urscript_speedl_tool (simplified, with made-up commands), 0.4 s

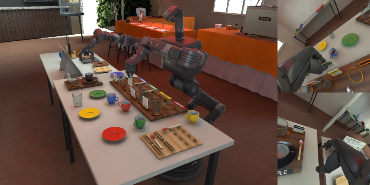R -401 470 1690, 0 100 0, -100 0 2, 72, tips 15 3 124, 24 90 125, 6 90 125, -10 40 66, -21 39 59. L -49 449 1270, -6 100 -4, 85 7 52, 0, tips 15 -37 124, 17 -52 126, 6 -44 66, -10 -41 59, -22 -40 54. Base. Camera 622, 1 40 91, 100 -1 0

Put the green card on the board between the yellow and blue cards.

right: speedl(in_tool([0.000, 0.001, 0.001, 0.00, 0.00, 0.00]), a=5)
right: rq_move(64)
right: set_thumb([0.000, 0.000, 0.000])
right: set_index([0.000, 0.000, 0.000])
right: set_middle([0.000, 0.000, 0.000])
right: set_ring([0.000, 0.000, 0.000])
right: set_little([0.000, 0.000, 0.000])
left: speedl(in_tool([0.226, 0.045, 0.033, 0.03, 0.01, 0.00]), a=5)
left: rq_move(255)
left: set_thumb([0.000, 0.000, 0.000])
left: set_index([0.000, 0.000, 0.000])
left: set_middle([0.000, 0.000, 0.000])
left: set_ring([0.000, 0.000, 0.000])
left: set_little([0.000, 0.000, 0.000])
set_base([0.000, 0.000, 0.000])
